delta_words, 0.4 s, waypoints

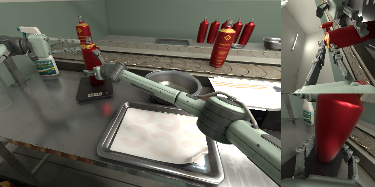R -226 291 613, -59 31 75, 79 0 62, 79. L -283 170 603, 95 7 29, -8 100 1, 20. Camera 387, 0 58 82, 100 0 0

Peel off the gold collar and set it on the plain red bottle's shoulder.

R near 1 tipaway 0 close 12 L up 8 away 4 tipleft 2
